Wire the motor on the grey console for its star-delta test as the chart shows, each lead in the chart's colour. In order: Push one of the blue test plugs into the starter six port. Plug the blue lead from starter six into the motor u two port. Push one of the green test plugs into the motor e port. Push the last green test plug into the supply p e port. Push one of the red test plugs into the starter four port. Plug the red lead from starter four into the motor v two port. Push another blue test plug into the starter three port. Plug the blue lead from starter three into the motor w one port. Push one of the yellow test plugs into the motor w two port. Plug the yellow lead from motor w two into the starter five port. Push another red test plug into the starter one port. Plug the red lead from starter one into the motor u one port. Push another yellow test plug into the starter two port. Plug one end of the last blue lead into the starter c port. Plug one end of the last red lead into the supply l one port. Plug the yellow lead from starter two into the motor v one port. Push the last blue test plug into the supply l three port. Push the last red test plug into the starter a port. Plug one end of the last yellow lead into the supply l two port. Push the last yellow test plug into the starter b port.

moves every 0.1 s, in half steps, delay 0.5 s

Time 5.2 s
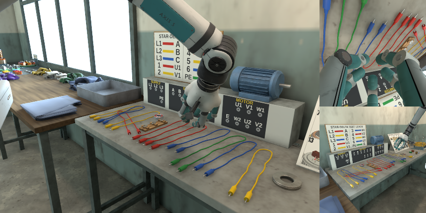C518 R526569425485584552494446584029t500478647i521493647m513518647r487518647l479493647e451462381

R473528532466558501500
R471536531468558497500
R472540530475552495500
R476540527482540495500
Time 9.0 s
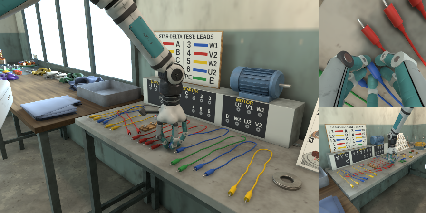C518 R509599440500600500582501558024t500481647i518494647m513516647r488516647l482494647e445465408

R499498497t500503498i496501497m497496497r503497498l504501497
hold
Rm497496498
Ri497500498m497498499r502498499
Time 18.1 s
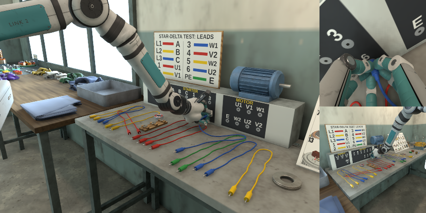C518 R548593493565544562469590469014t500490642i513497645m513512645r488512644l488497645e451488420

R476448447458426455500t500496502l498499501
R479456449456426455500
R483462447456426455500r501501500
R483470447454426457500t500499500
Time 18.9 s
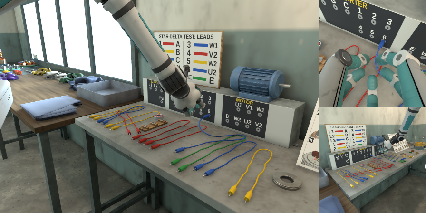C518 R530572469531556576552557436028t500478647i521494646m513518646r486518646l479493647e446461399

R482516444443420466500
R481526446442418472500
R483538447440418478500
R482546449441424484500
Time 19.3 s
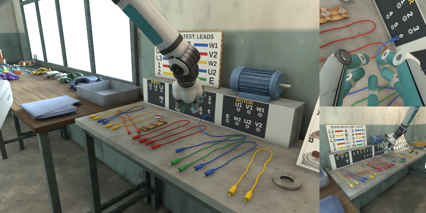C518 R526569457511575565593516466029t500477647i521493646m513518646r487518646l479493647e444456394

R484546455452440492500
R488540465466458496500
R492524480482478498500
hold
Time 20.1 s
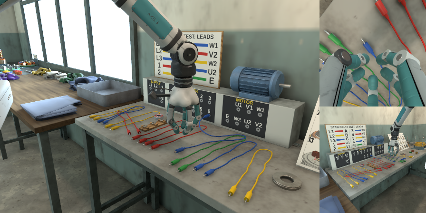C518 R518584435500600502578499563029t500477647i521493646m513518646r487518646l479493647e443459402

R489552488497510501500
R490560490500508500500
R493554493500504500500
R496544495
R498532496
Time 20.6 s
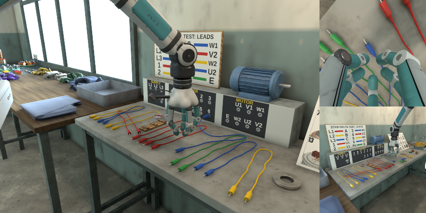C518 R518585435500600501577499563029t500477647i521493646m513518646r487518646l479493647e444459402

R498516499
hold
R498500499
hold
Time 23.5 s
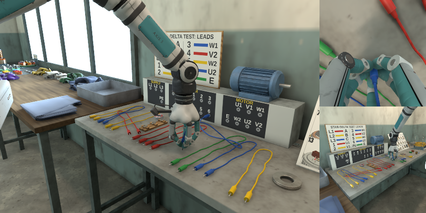C518 R519597435500600499581501559009t500489642i511495645m509510644r492509643l490496646e449468405

R503454502i471513474
R506452502i472515475m481478478r517481481l531510473
R504464501m481478477
R500482500
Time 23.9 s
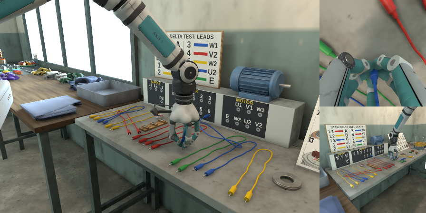C518 R519597435500600499581500559007t500490641i511496645m509509643r492509642l490497645e449468405

hold
hold
Rt500511493i472515474m481477477l530511473
R501494498502502501500
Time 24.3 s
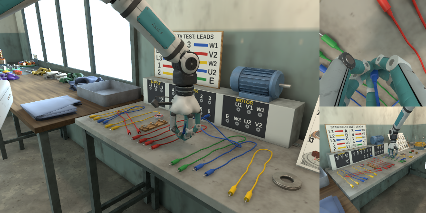C518 R520589436500600499581500559007t500491640i509494645m510510644r492508642l492497645e446464404

R507476500507510500500
R518456502514520500500i472516474r518482480
R527442504527540504500
R534440507539560507500
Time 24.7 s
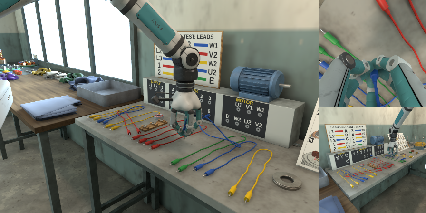C518 R520587436500600499581500559007t500491640i510495645m509510644r492508642l492497645e446463404

R542450507545570512500t500510493m480477476
R544462506549572517500
R547476506551572521500
R550486508552570523500
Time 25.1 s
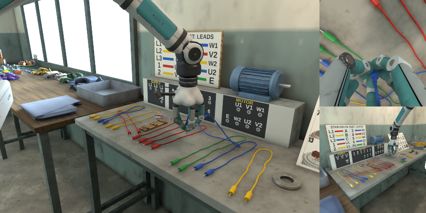C518 R523581437500600507587497549007t500491640i510495645m509510644r492508642l492497645e445461402

R549496509552570526500
R545506509550568529500t500510494i472516474m481476475
R543512508551566532500
R545516509552566533500
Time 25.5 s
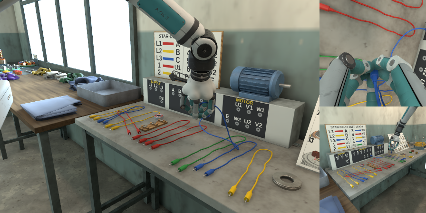C518 R532571440502592540600499497007t500491640i510495645m509510644r492508642l492497645e447460394

R544520511553566536500r520482480l530510474
R544524511553564536500t500509494m480475474r520482479
R544526513554564537500t500513491i469511474m482477478r517480480l532511473
R545530519554562537500
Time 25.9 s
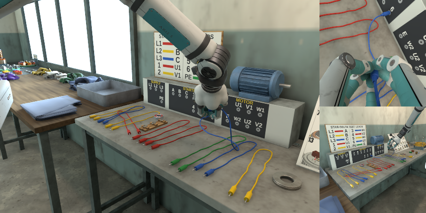C518 R544570443513572568583529453007t500491640i510496645m509511644r491508642l492497645e452465387

R549536524556562536500
R552544526557560534500
R555556530555552530500
R554562537547544523500
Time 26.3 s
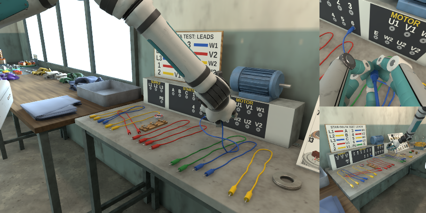C518 R555574446534549581541569441007t500491641i510496645m509511644r491508642l492497645e458474385

R545556533528526512500
R529540525
R513520513
R499508504500502500500
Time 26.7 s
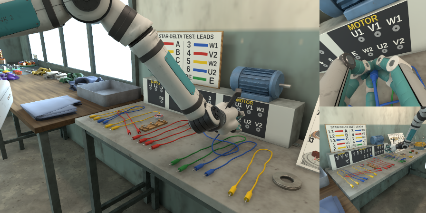C518 R567582451559528576497595468007t500491641i510496645m509511644r491507642l492496646e462487389

R497500501
hold
hold
hold
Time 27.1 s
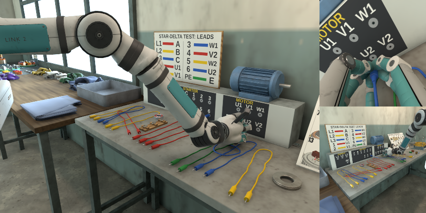C518 R577592457568520570485598486007t500491641i510496645m509511644r491507642l492496646e464505395

hold
R497498498
hold
hold
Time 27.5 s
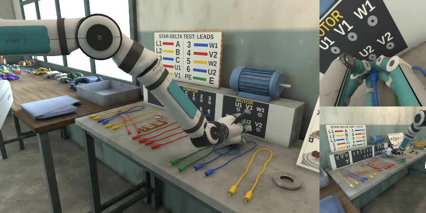C518 R577593457569520569485598486007t500491641i510496645m508511644r490507642l492496646e464507396

hold
R500498500
R501498503
R504496505
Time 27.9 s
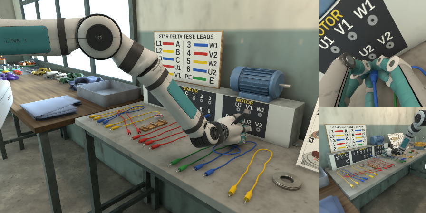C518 R577593457569520569485598486007t500491641i510496645m508511644r490507642l492496646e464507396

R505494506
R505496506
R505498506m483476478r519481480l532512471
R505496506
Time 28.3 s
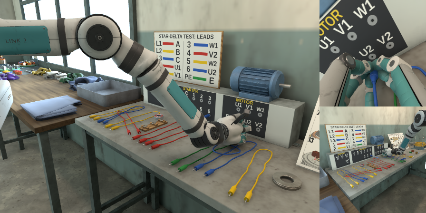C518 R577593457569520569485598486007t500491641i510497645m508511644r490507642l492496646e464507396

R507496507
R505498506
R505498506
R504502505
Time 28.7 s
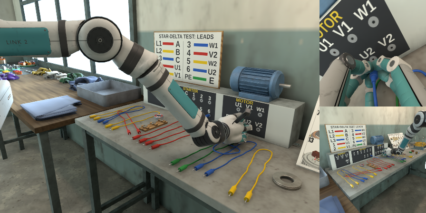C518 R578593459569520569485598486007t500491641i510497645m508511644r490506642l492496646e464508397

R502506504
R503508502
R504508505
R507506507
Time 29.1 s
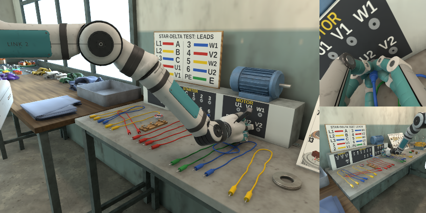C518 R580592461569520569485598486007t500491641i510497645m507511644r489506642l492496646e464510397

R509504508
R509504511
R498500499500500500500
R498502499
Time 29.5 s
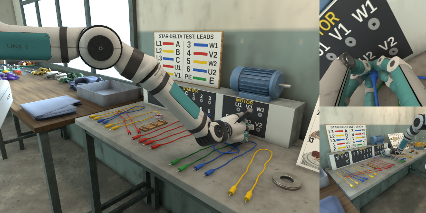C518 R581593461569520570486598487007t500491640i510497645m507511644r489506642l491495646e464513398

R500502500
hold
hold
hold
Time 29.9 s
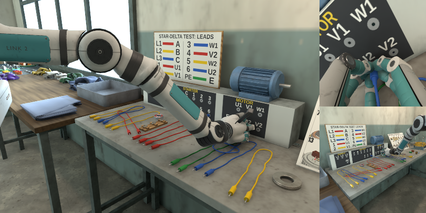C518 R581593462569519570486598487007t500491640i510498645m507511644r489506642l491496646e464515398

R498504499497500501500t500512493i471509476m484477479r518482482l530512473
R495504497t500504498i482505487m490485489r512490491l518508485
Rt500493504i500499498m500498499r502503501l499502497
R495504497t500488506i509496502m505505503r497509504l489498501
R492502494495502507500t500489506i511497502m505507503r497510504l489498501
R491498492492502509500t500493503i511497502m505508503r498510504l489498501
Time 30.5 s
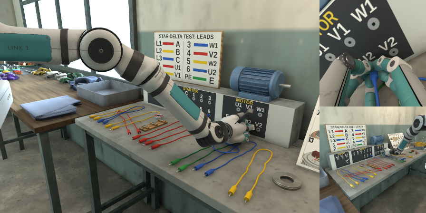C518 R581593462569519570486598487007t500491640i510497645m507511644r489506642l491495646e464514398

R490498490489502509500i504499501m503507502l496499501
R490498490490502508500m502505501r501502500l499500500
R492498494494502505500m501504500r501499499
hold
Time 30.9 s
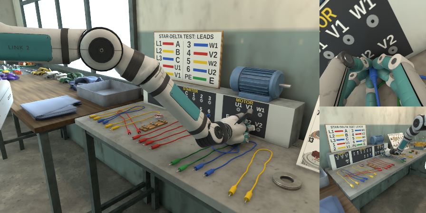C518 R581594462569520569485598486017t500483645i514495645m510512645r488511645l486495646e464514398

hold
Rl501500500
Rt500502500i498501500m499501501r501498500l502501500
Rt500505500i494502500m497497500r503496500l505502500
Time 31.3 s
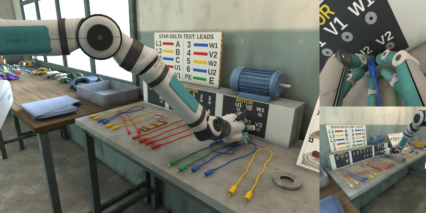C518 R579594460569530567479596479028t500479647i521493647m514518647r487518647l479493647e464507398

Rt500505500m497496500r503496500
R500498500t500505500i494502500m496495500r503495500l505502500
Rt500505500i494502500m497496500r503495500l505502500
R500496500t500505500i494502500m496495500r503495500l505502500
R502496501t500501500i493502499m496495500r503495500l506502500
R505498503i498500498m496495499r501499499l506502499
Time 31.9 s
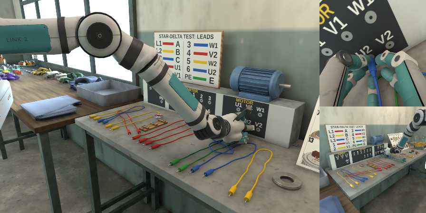C518 R579595460569531566478595478025t500481647i519494647m513518647r489516647l481494647e464506398

R505498506t500508496i487504493m493491494r508489493l511503494
R506498509t500524484i467510473m481474474r520472473l532510473
R508498510t500536470i454515450m473463452r528461451l544514450
R508500510t500538465i452515441m472461444r529460442l547514442
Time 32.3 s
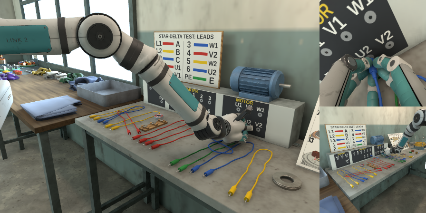C518 R579595460569530566478595479013t500486647i513496648m509513647r492511647l487496647e464506398

R509500511r529460443l546513444
R511500512i453513442
R509502511t500536467m473461445
R513502513
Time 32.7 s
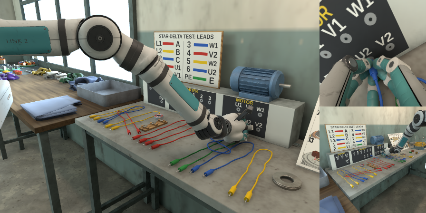C518 R580594461569530566478595479008t500488646i511497647m507510647r493510647l489497647e464508398

R515502517
R518502520
R521502522
hold
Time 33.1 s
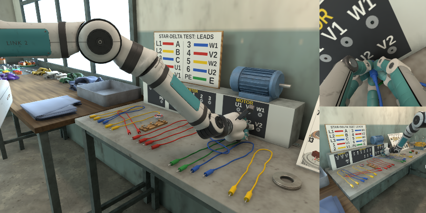C518 R581594462569530566479595479006t500490645i510499646m506510646r493510647l489498646e464509399

R503504502t500535468i453512444
R501504503
hold
hold
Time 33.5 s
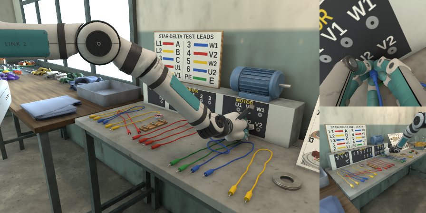C518 R582594462569530566478595479006t500491645i510500646m506510646r493510647l489499646e464511399

hold
hold
R501502503t500534469i454512446m473462447r528460445l545512447
R496502499t500524481i464509465m479470466r522468464l535509466
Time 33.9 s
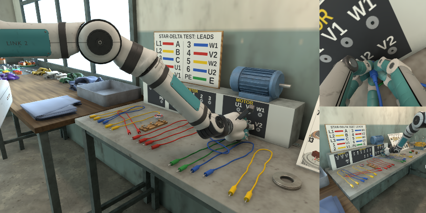C518 R581594462569530566479595479006t500491644i510500646m506510646r493510647l489498646e464509399

Rt500503495i490501490m494490490r507490489l510501490
R492502497t500488502i509494500m506506500r495507499l491495500
R480498484t500487502i512494501m508509501r493509500l489495501
R463488465497498501500t500487503i512494502m508510502r493510502l488496502
R448464448491492496500t500494502i507497502m504506502r496506502l493498502
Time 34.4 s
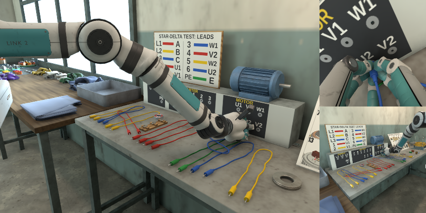C518 R581594462569530566479595479006t500491644i510500646m506510646r493510647l489498646e464509399

R438446438478482490500t500500501i502499501m501502501r499502501l498500501
R436428437457464478500t500502499i499501500m499499500l501500500
R439420444442446465500t500502499r501499500
R446424451437436457500l501500500
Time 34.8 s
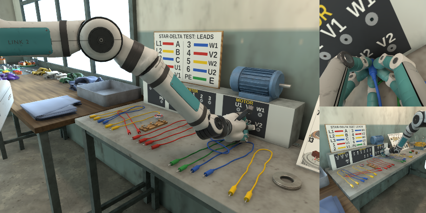C518 R580595461569530566478595479019t500481646i516495645m510513645r490513645l484495645e464507399

R451436454436432456500
R453450456436430456500
R451462454437430454500
R450474453439428458500
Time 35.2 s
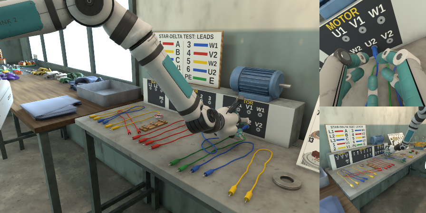C518 R567584449562537569491591460031t500477647i522492647m514519647r486519647l478493647e461485391

R447482454439426461500
R448488455440424464500
R447494457441422467500
R447502457441418469500
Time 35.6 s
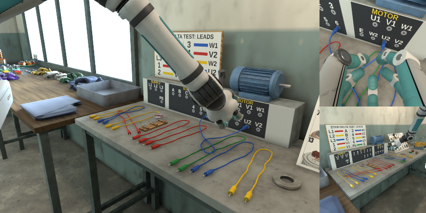C518 R555571439542554573545557432029t500477646i522493647m513518647r487518647l478493647e455468384

R447510457442416475500
R446520456443416480500
R445528453444414486500
R445540453448416491500
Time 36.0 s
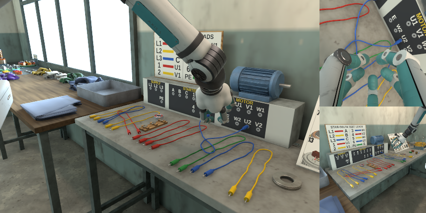C518 R544568428524575562589509455029t500477646i522493647m513518647r487518647l478493647e448458381

R447550457452422496500
R454548464462440503500
R467540470475460505500
R482524483488480504500
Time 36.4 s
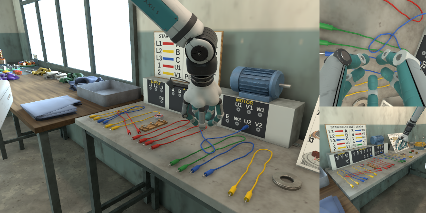C518 R532571418510593536597483518029t500477646i522493647m513518647r487518647l478493647e443453384

R495506494494494501500
hold
R500498500500500500500
hold
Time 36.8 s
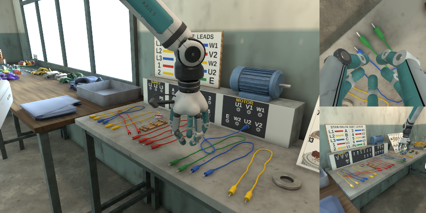C518 R520581408502600506571495570029t500477646i522493647m513518647r487518647l478493647e442453388

R498502499
R495518497500504500500
R492538494500508500500
R493552493501510498500
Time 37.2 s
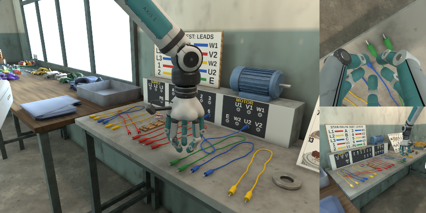C518 R518584406500600500564500576029t500477646i522493647m513518647r487518647l478493647e443454389

R495554494501510498500
R495544497
R497530498
R498522499
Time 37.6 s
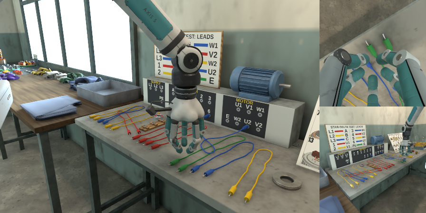C518 R518586406500600500565500576029t500477646i522493647m513518647r487518647l478493647e444455389

R498520499
R500512500
hold
hold
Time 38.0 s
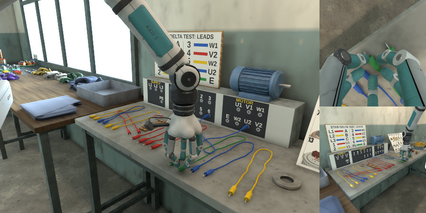C518 R517597405500600500570500572029t500477646i522493647m513518647r487518647l478493647e448460390

R498494499t500501500i498500500m499499500r501499500l502501500
R497488498t500504500i495501500m497496500r503496500l505502500
R497484498
R499484497t500504501i495502500m499500500r500499500l505502500
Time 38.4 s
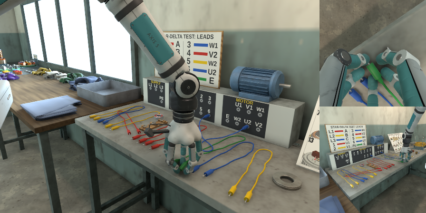C518 R517601405500600500570500572029t500478646i522493647m513518647r487518647l479493647e450463390

Rt500499500i495502500l505502500
R498494499i495502500r500501499l505502500
Ri495502499l506502499
R498498499i495502500l506502500
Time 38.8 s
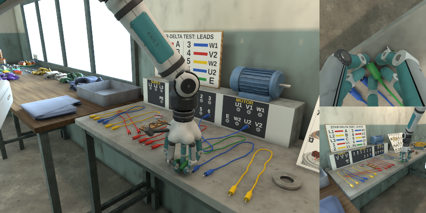C518 R516600405500600500570500572027t500479646i520493647m513517647r487517647l480493647e449462390

Rt500501500i498501499m499498499r502499499l502500499
Rt500503499i496501497m497496498r503497498l504501497
Ri496501497
hold
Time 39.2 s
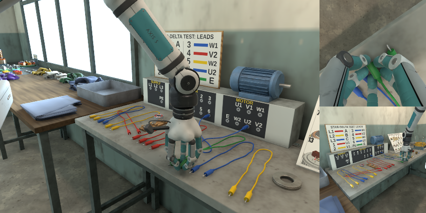C518 R517598405500600500570500572026t500480647i514495647m512517647r487517647l486496647e449461390

Rr502498499
R502498504t500504498i492502495m495494496r505494497l508502495
R509496508t500509495i485504491m491488492r509489493l515504491
R511496512t500512493i481506487m489485489r511486490l519505487
